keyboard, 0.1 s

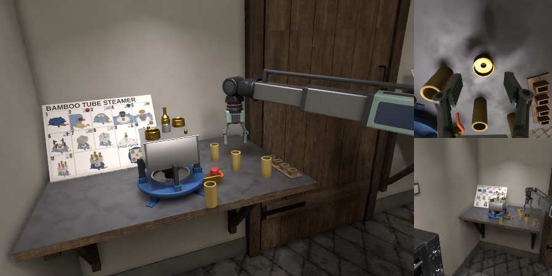R 100 358 1036, 0 100 0, 100 0 2, 67. Base. Camera 430, -2 31 95, 100 5 0

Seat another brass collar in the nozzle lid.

> f1
